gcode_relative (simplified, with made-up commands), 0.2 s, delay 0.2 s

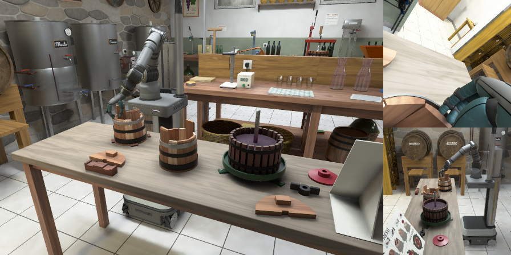R 476 67 136, 1 -1 -100, 70 -72 1, 19, tips 13 23 105, 17 56 106, 4 52 100. Base. Camera 1387 861 514, -86 -37 -36, -39 92 0

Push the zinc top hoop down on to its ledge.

G91 G1 X1.0 Y-0.3 Z14.9 A0.0 B0.0 C0.0 S22.3
M100 (middle) 0.4 -3.2 2.1
